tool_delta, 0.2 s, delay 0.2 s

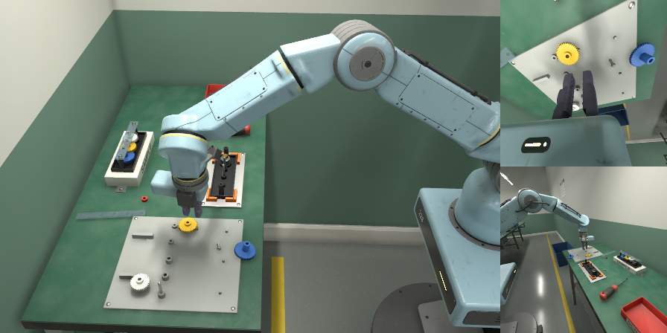R -111 666 646, 2 100 7, 98 0 -21, 14. Base. Camera 741, 0 65 76, 100 0 0

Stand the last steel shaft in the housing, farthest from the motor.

R399494497508505412500
